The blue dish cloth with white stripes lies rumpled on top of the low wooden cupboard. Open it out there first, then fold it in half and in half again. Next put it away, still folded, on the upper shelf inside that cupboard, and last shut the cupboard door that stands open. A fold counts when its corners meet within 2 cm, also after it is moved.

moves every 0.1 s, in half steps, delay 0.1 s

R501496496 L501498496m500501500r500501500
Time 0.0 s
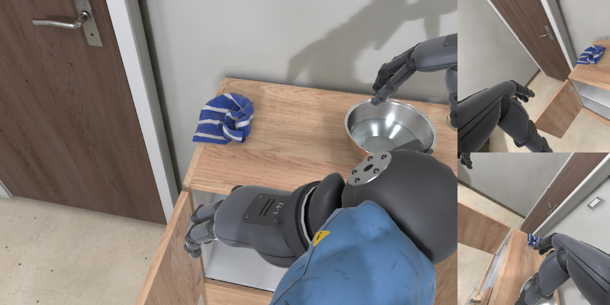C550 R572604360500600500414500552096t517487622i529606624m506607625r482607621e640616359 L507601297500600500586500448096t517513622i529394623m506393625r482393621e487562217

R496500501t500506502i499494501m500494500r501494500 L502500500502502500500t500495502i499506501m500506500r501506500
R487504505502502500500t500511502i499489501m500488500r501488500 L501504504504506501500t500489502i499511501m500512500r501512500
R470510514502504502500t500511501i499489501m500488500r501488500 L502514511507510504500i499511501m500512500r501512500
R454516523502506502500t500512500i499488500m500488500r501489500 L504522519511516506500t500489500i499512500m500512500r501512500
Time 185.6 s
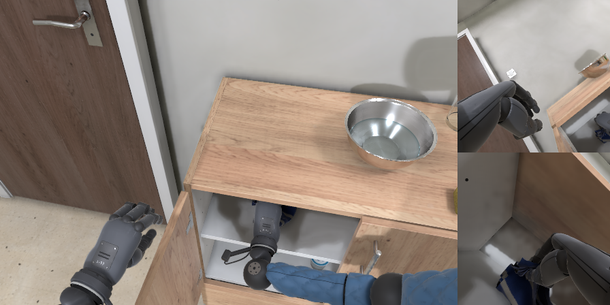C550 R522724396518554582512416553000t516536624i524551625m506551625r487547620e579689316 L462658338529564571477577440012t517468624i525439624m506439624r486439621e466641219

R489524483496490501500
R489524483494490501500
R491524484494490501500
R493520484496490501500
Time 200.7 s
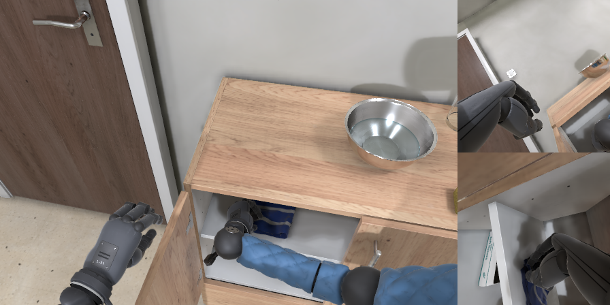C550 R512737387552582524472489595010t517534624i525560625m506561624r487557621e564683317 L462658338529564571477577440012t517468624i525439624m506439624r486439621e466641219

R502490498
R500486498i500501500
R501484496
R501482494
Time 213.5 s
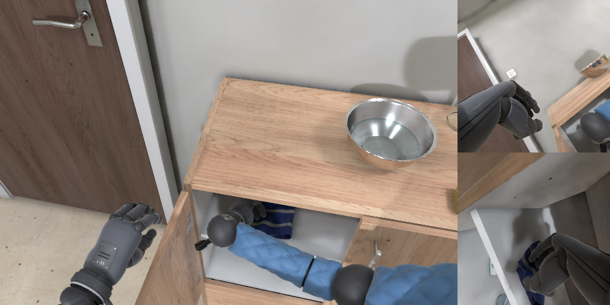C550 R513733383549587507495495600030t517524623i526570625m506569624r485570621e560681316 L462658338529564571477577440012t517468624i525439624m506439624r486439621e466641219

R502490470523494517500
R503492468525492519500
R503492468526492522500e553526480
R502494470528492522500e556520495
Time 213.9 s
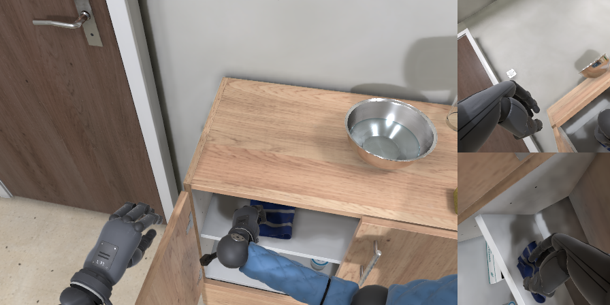C550 R512731376535590525492476597031t517523623i526570625m506570624r485571621e572690308 L462658338529564571477577440012t517468624i525439624m506439624r486439621e466641219

R504494470527492520500e553516503
R504494470527492520500e546512505
R502496470527492520500e541508508
R502496470526492522500e536504512
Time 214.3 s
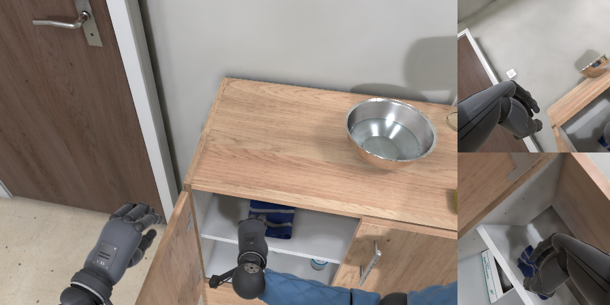C550 R512730371521588543492458590031t517523623i526570625m506570624r485571621e582692308 L462658338529564571477577440012t517468624i525439624m506439624r486439621e466641219

R502496470526494522500e530504502
R503496468525494519500e522504490
R501494465525494517500
R499492455526494513500
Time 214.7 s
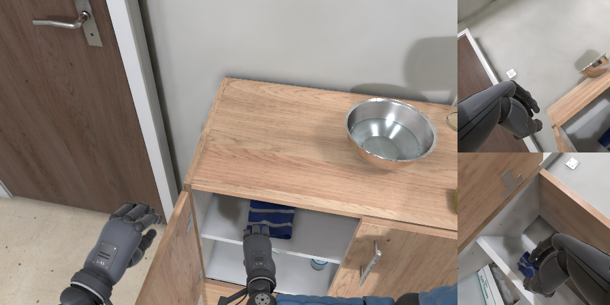C550 R512730365505580560495440580031t517523623i526570625m506570624r485571621e589694308 L462658338529564571477577440012t517468624i525439624m506439624r486439621e466641219

R496490442527496508500
R493488435528500504500
R491486435526500501500
R493488445520500500500
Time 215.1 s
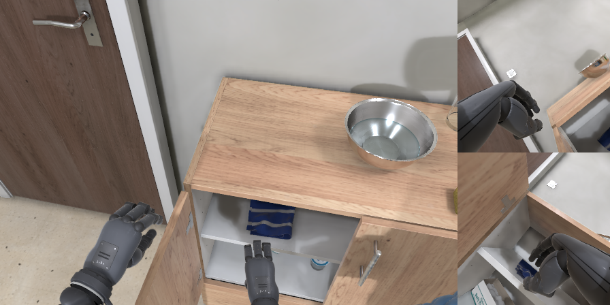C550 R511728354498566575497425566031t517523623i526570625m506570624r485571621e589695302 L462658338529564571477577440012t517468624i525439624m506439624r486439621e466641219

R498492461514500501500
R498494479508500500500
hold
hold
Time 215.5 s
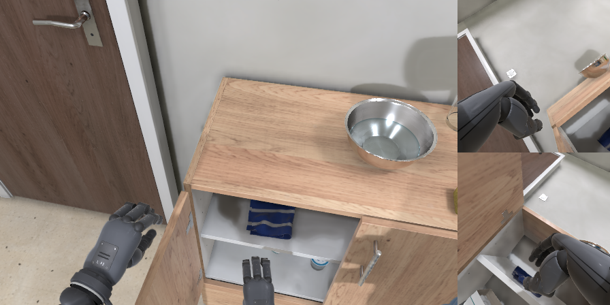C550 R509726345497556583497417556031t517523623i526570625m506570624r485571621e586695298 L462658338529564571477577440012t517468624i525439624m506439624r486439621e466641219

hold
R504486499502500500500e500500508 L501498496t500495500i500504500m500505500r501506500
R505470495504500501500e504500511 L497500493498498502500
R506450493508500502500 L494502489t500495500i500505500r501506500
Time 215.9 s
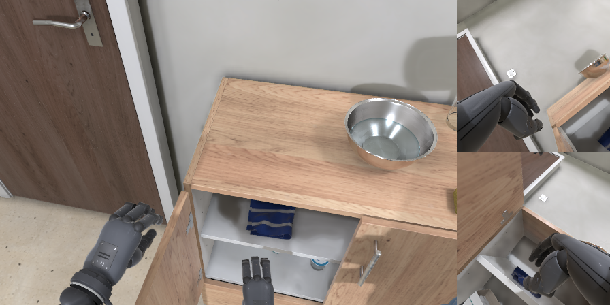C550 R510725345497556583497417556031t517523623i526570625m506570624r485571621e587695298 L462658338529564571477577440011t517467624i525440625m506440624r486439621e466641219

R508430491512500500500 L491500486498496502500t500495500i500505500m500505500r501506500
R510412490514500501500 L489504483496496501500t500495500i500505500m500505500
R513402486516500501500e513500515 L488504481495496503500t500495500i500505500
R513398486516500501500e510498518 L486506481495494503500t500496498i500503499m500501499
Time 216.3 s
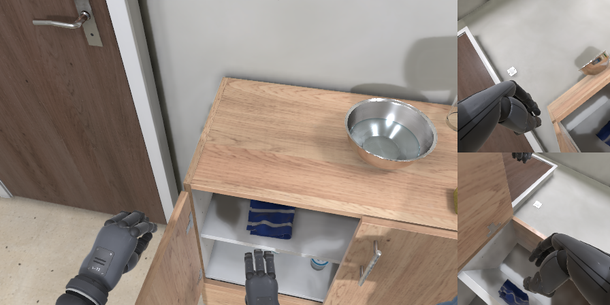C550 R511707343497548588498412548031t517523623i526570625m506570624r485571621e591695301 L459660334526567570477575437000t517460624i524446625m506447625r487448622e463640215

R513396488516500501500e507498518 L484508480493494503500t501490497i499506498m500503499
R517396489518500502500e507498518 L482510478493494503500i499506498
R520398490518500502500e506498520 L478512477491492502500t501496499i500503499m500501500
R522398492516500501500e506496522 L475516474491492502500m500501500
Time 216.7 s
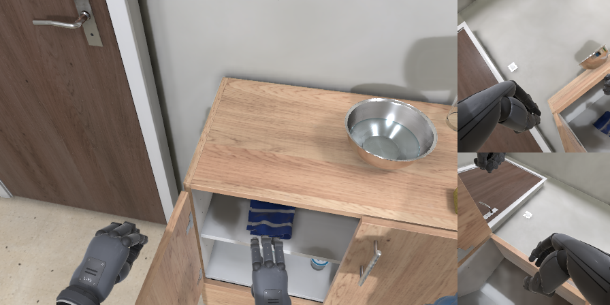C550 R514685341496537593499407537031t517523623i526570625m506570624r485571621e594695305 L455662330521570568479571433000t517458623i524447625m506449624r487449621e461639210

R522396494514500501500e504496521 L472518476491492502500
R524398495514498501500e502496521 L475520474489492504500
R524400495516498501500e498496522 L475520474489494504500
R524400495516500501500e493494523 L476524477489494504500
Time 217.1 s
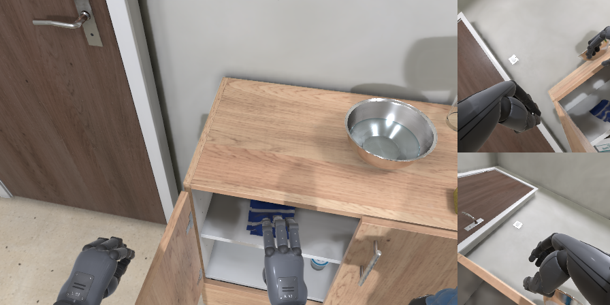C550 R519665340495529596499404529031t517523623i526570625m506570624r485571621e595694308 L449667325516575564482566427000t517458623i524447625m506449625r487449621e459638207

R524400495514500501500e487494522 L484530480489494502500
R523402497514500501500e485494521 L491534482489496502500t500497499
R523406499514500501500e481492521 L497540483489498504500
R523406499516500501500e477492522 L499542485489500504500
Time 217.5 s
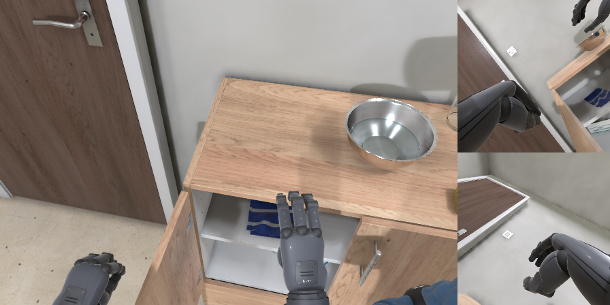C550 R523643339495518598499402518031t517523623i526570625m506570624r485571621e593693312 L445674321512580558484559421000t517459623i524447625m506449625r487449621e458637204

R523408499514500501500e473490521 L501544486489500502500
R519418498512500500500e470490518 L504538489491500502500
R517430497512500502500e472490517 L504530489491500502500
R513448499510500502500e479492514 L502522492494500501500
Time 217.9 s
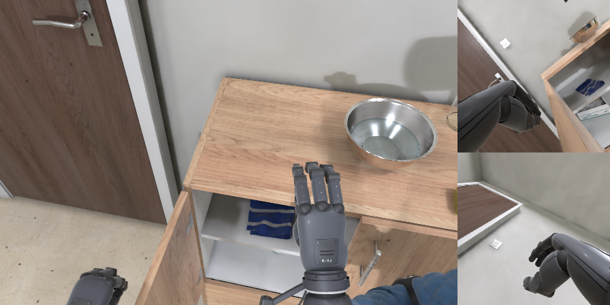C550 R528622339495507600500400507031t517523623i526570625m506570624r485571621e586690317 L445685318510585551482552417000t516459623i524448625m506449625r487449621e459638204

R509466498e486494509 L501512496
R507482497 L503504496
R502494498502500500500
hold
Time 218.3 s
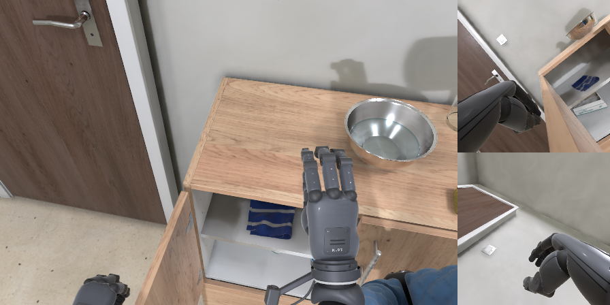C550 R530616339495504600500400504031t517523623i526570625m506570624r485571621e584690318 L444688317510586550482551416000t516459623i524448625m506449625r487449621e459639205

hold
R503498495 L511498498
R504498489 L520498494498502500500
R508500483500502500500 L532496492
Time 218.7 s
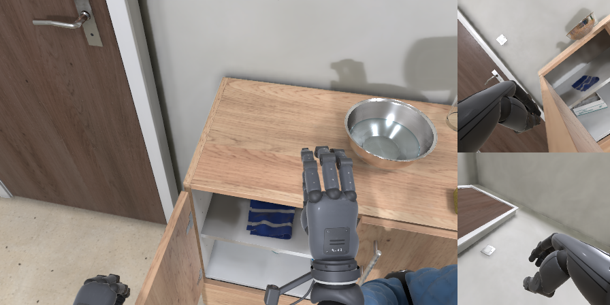C550 R529616338495504600500400504031t517523623i526570625m506570624r485571621e584690318 L445688317510586550482551416000t516459623i524448625m506449625r487449621e459639204

R509502477500504500500 L545494491500504502500t501496499
R511502468500506500500 L558498487500504502500
R512504460500506500500 L569498490500506500500
R517504457500506500500 L581498492500508500500t501491497i500506498m500502499
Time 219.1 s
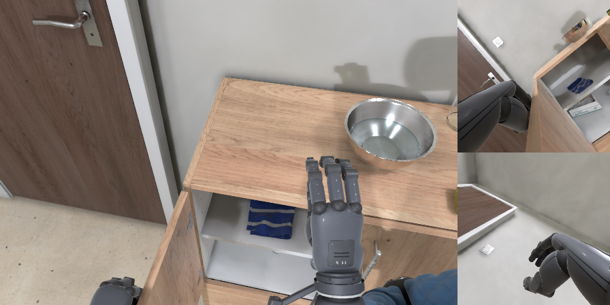C550 R531617332498504600500400504031t517523623i526570625m506570624r485571621e583691312 L456688315511587548480550416000t516459623i524448625m506449625r487449621e457636199

R517504457500506500500 L582496497500508500500t502485495i499509497m500504498
R514504462500506500500 L585496503500508500500t502484494i499510496
R510502471500506500500e493502484 L586496510500510500500i499509496
R508500483e495500495 L587498516500510500500t502489496i499508497m500503498
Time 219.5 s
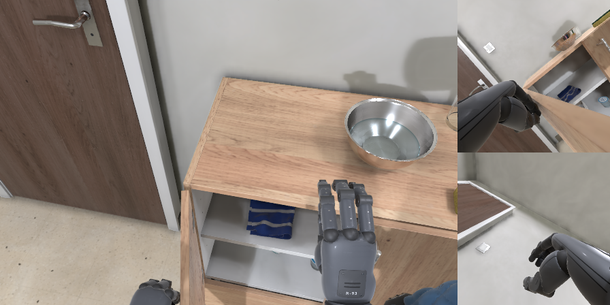C550 R534618324502504600500400504031t517523623i526570625m506570624r485571621e583693307 L472688314514587548476550417000t516456623i524448625m506449624r487449621e456633200

R506500491e498500500 L585498522500510500500t502488495
Re498502500 L584496528500510500500t502494498i500505498m500502499
L581496533500508500500t501499499i500502499m500501500
L575498540500508500500
